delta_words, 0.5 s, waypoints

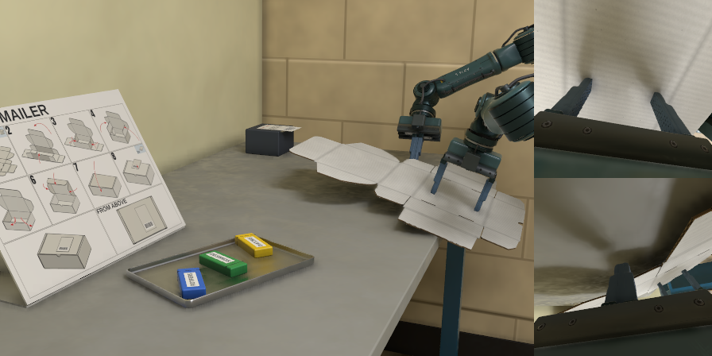R 388 378 1748, -25 75 -61, 93 0 -38, 0. L 423 401 1458, -27 95 12, 88 30 -36, 89. Base. Camera 416, 0 24 97, 100 0 0

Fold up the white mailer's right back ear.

R left 13 down 12 near 29 tipaway 0 open 1 L down 5 near 2 tipleft 1 open 1 B500500500
